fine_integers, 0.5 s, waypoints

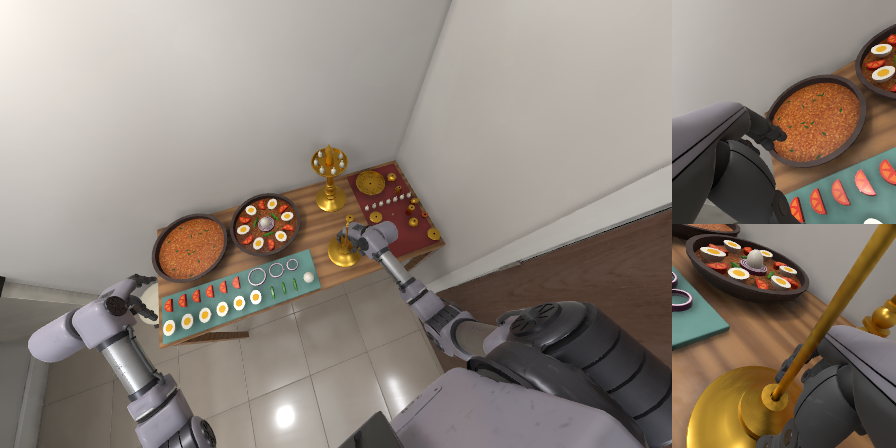R 446 -249 874, -5 23 -97, 99 16 -1, 36, tips 14 11 124, 23 79 126, 5 45 63, -12 43 56, -28 40 50. L 584 362 1063, -7 -3 -100, -99 11 7, 96, tips 15 12 123, 26 -105 124, 5 -106 125, -16 -106 122, -40 -102 103. Base. Camera 210 -34 1744, 35 -24 -91, -57 -82 0
44589,-24924,87395,-19057,-22407,-2173,3616,1442,1067,12417,2334,7868,12611,500,4498,6250,-1177,4290,5601,-2773,4006,5047,58360,36193,106332,20437,-22898,-359,9600,1503,1200,12308,2592,-10544,12443,500,-10620,12530,-1612,-10634,12168,-3972,-10202,10318,0,0,0

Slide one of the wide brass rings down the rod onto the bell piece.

45884,-35298,89289,-25350,-16531,-2230,5320,1550,46,12419,2465,9202,12517,500,4321,7377,-1153,3996,6528,-2720,3803,5900,58378,36111,106323,20434,-22896,-350,9600,1500,1195,12310,2592,-10540,12444,500,-10617,12530,-1612,-10633,12168,-3972,-10201,10319,21,-28,-3
